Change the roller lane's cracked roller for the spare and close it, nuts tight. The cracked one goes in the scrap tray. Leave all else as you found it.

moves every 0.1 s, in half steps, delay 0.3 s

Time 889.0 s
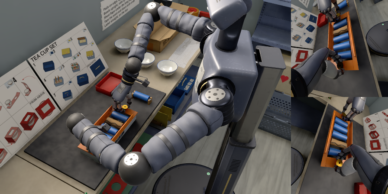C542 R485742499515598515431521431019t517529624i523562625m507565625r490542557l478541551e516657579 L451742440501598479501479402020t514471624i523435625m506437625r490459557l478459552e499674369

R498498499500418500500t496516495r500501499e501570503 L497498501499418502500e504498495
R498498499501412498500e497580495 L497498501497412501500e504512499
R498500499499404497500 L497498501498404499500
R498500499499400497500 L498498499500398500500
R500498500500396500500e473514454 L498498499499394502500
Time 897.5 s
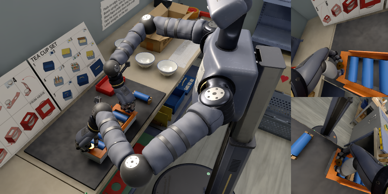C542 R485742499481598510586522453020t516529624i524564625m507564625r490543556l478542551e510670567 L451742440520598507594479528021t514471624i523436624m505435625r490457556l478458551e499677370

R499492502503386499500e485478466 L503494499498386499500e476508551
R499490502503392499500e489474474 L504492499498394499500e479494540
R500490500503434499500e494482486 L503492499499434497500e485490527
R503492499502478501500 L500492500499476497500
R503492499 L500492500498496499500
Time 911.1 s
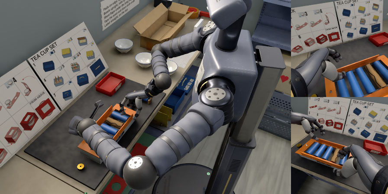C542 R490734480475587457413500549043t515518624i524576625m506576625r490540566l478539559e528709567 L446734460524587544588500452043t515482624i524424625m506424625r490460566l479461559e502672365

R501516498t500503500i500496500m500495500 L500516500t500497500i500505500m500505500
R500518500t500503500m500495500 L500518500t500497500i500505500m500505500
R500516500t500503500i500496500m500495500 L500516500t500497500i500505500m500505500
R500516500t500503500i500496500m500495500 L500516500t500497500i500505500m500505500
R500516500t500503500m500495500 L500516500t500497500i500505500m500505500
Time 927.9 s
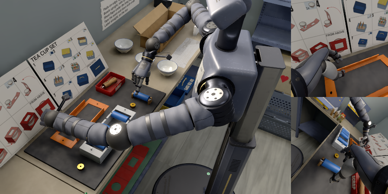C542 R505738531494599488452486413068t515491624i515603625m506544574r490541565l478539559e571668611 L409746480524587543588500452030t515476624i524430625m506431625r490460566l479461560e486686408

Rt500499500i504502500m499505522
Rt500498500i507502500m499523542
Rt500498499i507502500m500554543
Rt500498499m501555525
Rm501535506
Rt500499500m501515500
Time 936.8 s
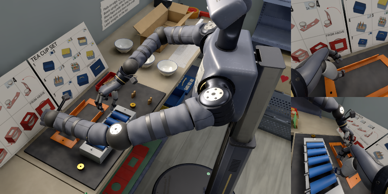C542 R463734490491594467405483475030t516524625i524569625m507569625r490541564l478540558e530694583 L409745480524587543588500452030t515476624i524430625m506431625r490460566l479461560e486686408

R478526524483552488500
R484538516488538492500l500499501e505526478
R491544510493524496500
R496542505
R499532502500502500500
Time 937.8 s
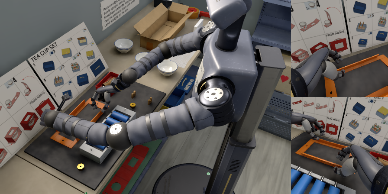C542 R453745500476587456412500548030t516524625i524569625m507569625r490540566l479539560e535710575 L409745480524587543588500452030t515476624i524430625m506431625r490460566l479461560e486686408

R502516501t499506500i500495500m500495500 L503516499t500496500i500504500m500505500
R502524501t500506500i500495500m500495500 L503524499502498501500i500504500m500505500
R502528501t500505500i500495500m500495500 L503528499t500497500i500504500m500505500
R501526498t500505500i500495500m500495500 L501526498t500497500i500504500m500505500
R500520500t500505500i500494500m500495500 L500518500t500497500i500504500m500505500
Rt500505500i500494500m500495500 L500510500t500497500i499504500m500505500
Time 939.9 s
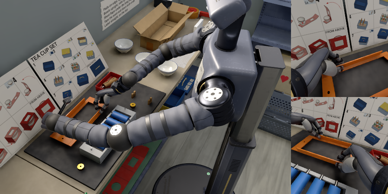C542 R454748500476587456412500548000t515540624i520553625m509553624r490540560l479539554e536711575 L410748480523586544588500453000t516461624i525448625m505448624r490460563l479461557e486687408

R567466460t503532483i497483492r499501499l500501499e499508489 L564464461
R580480452e502518482 L579478454
R588488448500500500500t502532483i495485493r500501499l500501499e502524473 L587486450501502498500r499499498l500499499
R587494450i493487494m498486492r500502499e502528467 L587494450
R581500454500500500500i494485494e503528465 L579500456
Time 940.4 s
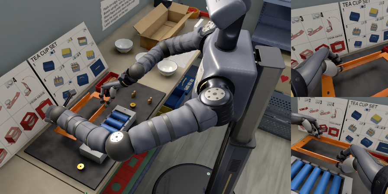C542 R466733493476587456412500548000t516540624i527553625m507553625r490541557l478541552e534710573 L422733473523587544588501452000t515461623i523448625m504448624r490459558l479460553e490675383

R566510464i496484492e505526470 L564508463t504469484r500499499l500499499
R548514473e507520477 L548512473
R528514484 L528514484
R513512492i492486494 L513514493
R505508497 L504510499
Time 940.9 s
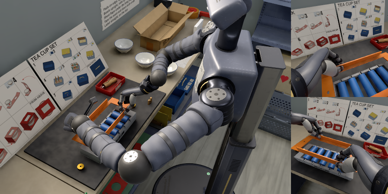C542 R487733481475587456413499549000t516540624i528553625m507553625r490543556l478542551e535717565 L443733461524586544588500452000t515461623i523448625m504448624r490458556l478459551e501671366

hold
Ri494484492
hold
R500500500
R503506499506500502500 L503506499506502502500
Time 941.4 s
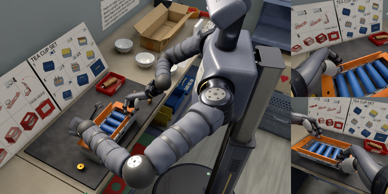C542 R490735479476587456413500549000t516540624i526553626m507553625r490543556l478542551e536718564 L446736460525586544587500451000t515461623i523448625m504448624r490458556l478458551e502672365

R504512495509502505500 L503512499511502505500
R504512495507502504500 L501512496
R503508499 L501508498
R499504502 L499504502t503470485m501514493r500499500
R499502504500498500500 L499502504
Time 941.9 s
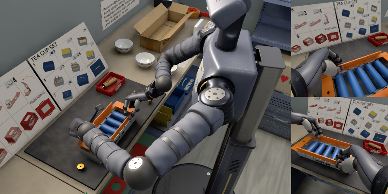C542 R490737479473588460413496549000t516540624i528553625m507553625r490543556l478542551e536719562 L446737460523585548587504451000t515461623i523448625m504448624r490458556l478458551e503674364

R500500500 L499500502
L501500498
R503500497 L503498497
R505500497t503533483i491483492 L505498497
L504500499
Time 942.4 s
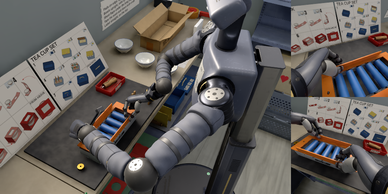C542 R490738479473588461413496549000t516540624i528553625m507553625r490543556l478542551e536719562 L446738460523585548587504451000t514461623i523448625m504448624r490457556l478458551e503675364

R503498503 L504500501
R501498504 L503500503
L501500503
R499500502 L497500501
R497500501
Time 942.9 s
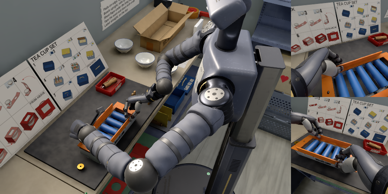C542 R491739479473588461413496549000t517540624i529552625m507553625r490543556l478542551e536719563 L446738460523585548587504451000t514461623i523448625m504448625r490457556l478458551e503675364

R498502499t503533482i490482491m498487492 L498500499
R503504499 L501504498
L503502499
hold
hold
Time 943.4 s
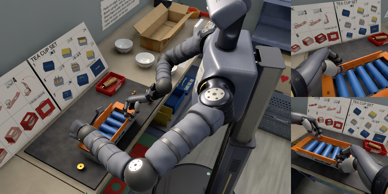C542 R490739479473588461413496549000t516540624i527552625m506553625r490543556l478542551e536719563 L446739460523585548587504451000t514461623i523448625m504448624r490457556l478458551e503675365

R502504501 L501504498
R502510501 L501508498
R502510501 L503510499
R502508501 L503508499
Rt505532483m501485491
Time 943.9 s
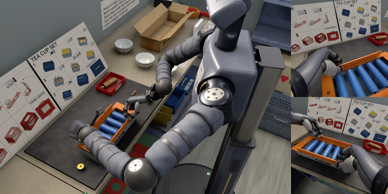C542 R490740479473588461413495549000t515540624i525553625m504553625r490543556l478542551e537720563 L446740460523585548587504451000t514461623i523448625m504448624r490457556l478458551e503675365

hold
hold
R503500499i494480490m498487493
Rt502525488i495485493m498490495 L503500499t501477489i497514493m501512493
Rt501509497i499495498m501496498 Lt500492497i499505498m501504498
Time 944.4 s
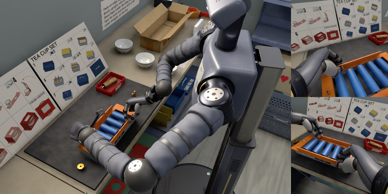C542 R490742479473588461413495549000t516540624i525553625m507553625r490543556l478542551e538720563 L446742460523585548587504451000t514461623i523448625m504448624r490457556l478458551e503676365

R502498501t501499500i501501500m504500500e493494502 L501496498t500501500i501499500m500499500
R502490501t501498500i500502500m502502500 L501492498t500502500i501498500m499498500
R501482503t500497500i500503500m501503500 L501484496t500503500i500497500m499497500
R502476513505492497500t500496500i500504500m500504499 L502474488494494498500t500504500i500496500m499497500
R501472530511482493500t500489500i500512500m500511500r500498503l501498502 L500472473487486496500t501511500i500486499m500488500r500501502l500501501
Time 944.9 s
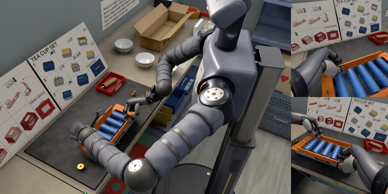C542 R490742479473588461413495549000t516539624i525555626m507554625r490543556l478542551e537720563 L446741460523585548587504451000t514462624i522446626m505447625r490457556l478458551e503676365

R502474553519470485500t500481500i500518500m500518500r500498506l501497503 L495474450475474494500t501518501i500480500m501478500r500502506l501502505
R502480574527458479500t500483500i499517499m499517500r500500505l500498505e495428582 L492480431463462491500t501516500i501482500m502476498r500501504l500501504
R503488591533448475500i499510500m499511500r500500503e506412596 L490488413456452488500t500510500m503487499l500501502
R503498597536442473500r500500502l500500502e518410591 L486500403452448487500t500504500m502499500r500500502l500500502
R504514589533446475500r500500502l501500502 L486516410454452488500
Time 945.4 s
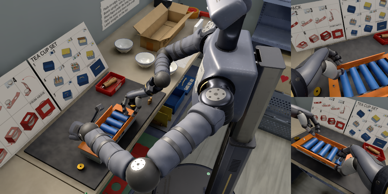C542 R491736486484593466407497536025t516527624i525567626m507567625r490541559l479540553e535713571 L445736453520589541592497461027t515474624i523432625m504432625r490458559l478460553e504670362

R503530576528454477500r500500502 L490530426461460490500r500500502
R502544553520466483500r500500502l500500502 L494544446471472493500r500500502l501500502
R501550532513480492500l500500502 L498552468483484495500r500500502
R502544515508490496500r500499501 L498546485492492498500r500500502
R501532504r500499501 L501534496l500500501
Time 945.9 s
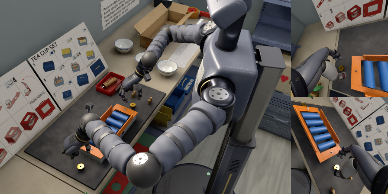C542 R493739513518598498402517487047t515516624i524577626m506578625r490541564l479539558e540692592 L442739426519598509597480512048t515484624i524422625m506422625r490459563l478460557e503665362

R503518499r500499501 L502518501498500499500r500501501
hold
L500500500r500501501
R500500500 L500500500
R500502500t500504500i499495499m500496500 L500502500t500496500i500504500m500504500
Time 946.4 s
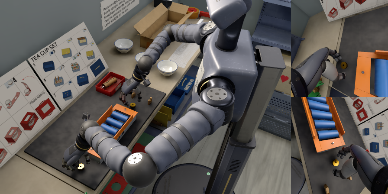C542 R494748516521598504404521481047t515516624i524577626m506578625r490540566l479539559e542694593 L442748423521598504596479518048t515484624i524422625m506422625r490459565l479460559e502668364

R500512500t500505500i499494499m500495500 L499512502t500495500i500505500e494498506
R502524501i500495500m500495500 L499524504t500495500i500505500m500504500
R502528501t499504500i500496500m500495500 L497528503t500496500i500505500m500504500
R499526502t499503500i500496500m500495500 L499526502t500496500i500505500m500504500
R500516500t500503500i500496500m500495500 L500516500t500496500i500505500m500504500
Rt500504500i500496500m500495500 Lt500496500i500505500m500504500
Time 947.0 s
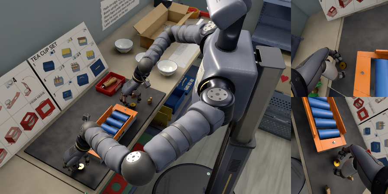C542 R494751516521598504404521481037t516520624i523572625m506573625r490540566l479539559e542696592 L442751423521598504596479518039t515480624i524427625m506426625r490460566l479460559e501668365

Rt500504500i500496500m500495500 Lt500496500i500505500m500504500
Rt500504500i500496500m500495500 Lt500499500i500505500m500504500
Rt500504500i500496500m500495500 L502502501t500501500i500506500m500504500
Rt500499500i500495500m500501500 Li500506500m500504501
Rt500505499i500499500m500498499 Li500501500m500504501
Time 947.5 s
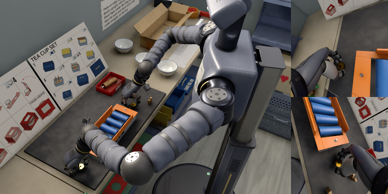C542 R494754516521598504404521482025t515525624i524566625m506566625r490540566l479539559e543697592 L441754423520598504596479518027t515475624i524434626m506432625r490460566l479460559e500670366

Rt501512497i499497499m500495498r500500498l500501498 Lm500505500
Rt502515496i499496498m500494497r500500497l501500497 Lm500506500
Rt501512497m500494498r500500497l501501497 Lt500495499i500504499m500502499
Rt501512497i499493498m499493498r500500497l501501498 Lt500488498i499507498m500503498r500500498l500500499
R500494500499498504500r500500497l500500498 L502498501499500502500t501481495i499509497m500506496r500500497l501500497
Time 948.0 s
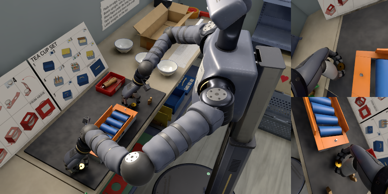C542 R494754516521598504404521482021t515527624i524564626m506563625r490540565l478539558e543697592 L441754424520598504596479518024t515477625i524437626m506439626r490460566l479460559e500670366

R500484500498492506500r500500497l500500498 L500492500501500504500t501483496i499507498r500500497
R502474501498474508500 L500482500500496506500i499508498m499508497r500500497l501499498
R503464499498456508500t501512497r500501497l500501498e507462523 L502472501498490508500r500500497l500500498
R503458499498436506500t501513497i499493498m500493497l500501498e502448526 L503464499498480508500t502484496i498509497r500500497l500500498
R503456499497418501500t501515497i499492498r500501498l500501498 L502458501498470506500t502483496i498510497r500500497l500500498
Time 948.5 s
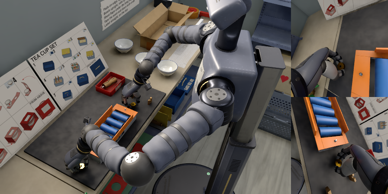C542 R494753516518598504404519479020t515528624i524564625m506563625r490540560l479540555e544696593 L442754424519598504596481518020t515474624i524439625m507439625r490460563l479460557e500670366

R503458499497408501500t501517495i499491497m500492496r500501498l500501498 L500456500499464502500r500500497l500499498
R501460498500404500500 L500454500500458500500r500499497l500499498
R497464495500402500500t501516495r499501499 L503458503498454499500t502483495m500508496l500499498
R497470491498400499500m500492497r499502499 L505464506498452499500e480486523
R494478486500400500500 L509474511501452498500r499499499l500499499e479492527
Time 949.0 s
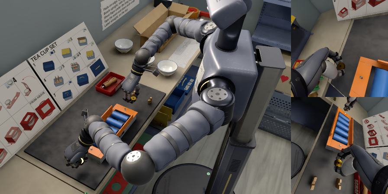C542 R494741516508599512444514418020t515528624i524563625m506562625r490541557l478542551e543682599 L442743424512599507589486543020t515474624i524439626m506440625r490460559l479459553e500666366

R491486481500398500500 L511482518501452498500e478500531
R490492478501398498500 L514488521500452500500e477504535
R488494477500398500500 L516492524500454500500r500498499e475502540
R489496476500398500500 L517496526500454500500
R488498477500400500500 L517498526500452500500
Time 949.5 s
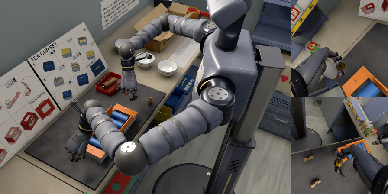C542 R492735513496599514526514404020t515528624i524563625m506562625r490543556l478542551e532679592 L443735426509599511564486576019t515474624i525439626m506440625r490459557l478458551e495665372

R490500478500400500500 L518502524501452498500
R488502479502400501500 L516504524501452498500i497511496m500507497
R488504479501400503500e454470431 L516506524498452499500
R488504479500400500500e459448437 L516506524500454500500
R487504481500400500500e465444439 L513506519500458500500e487496529
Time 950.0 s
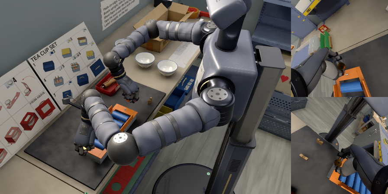C542 R489734506487599503596514477020t515528624i524563625m506562625r490543556l478542551e512679568 L448734434503599514519485597019t515474624i524439626m506440625r490457556l478458551e489669384

R488508484500400500500e474462448 L510508514500462500500e491490522
R493510487500410500500e485482462 L507508511500470500500e495502515
R495510490500424500500e491492474 L505510506500476500500
R497510495500444500500e496494486 L501508504500484500500e503528503
R498506499500464500500 L499504502500492500500e508546500
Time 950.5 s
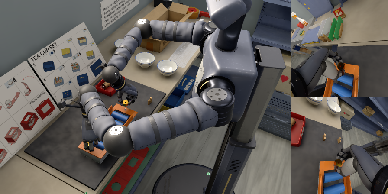C542 R485736500490599491575514565020t515528624i524563625m506562625r490543556l478542551e504668554 L451737439497599514478486597020t515474624i523439626m506440625r490457556l478458551e486670391

R500504500500482500500 L501502498500496500500e507534498
hold
hold
hold
R501502503 L503502497
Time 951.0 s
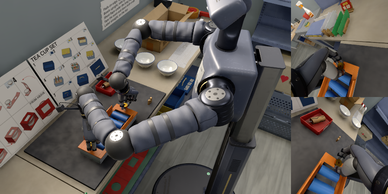C542 R485738499494599488544514589020t515528624i524563625m506562625r490543556l478542551e503667552 L451738440496599513468486594020t515474624i523439626m506440625r490457556l478458551e487677392

R501504503 L506506495
R501506503 L505508497
R501506503 L503506499
R502508501 L500506500
R500506500 L500506500
R500504500 Lt501483495i499511496
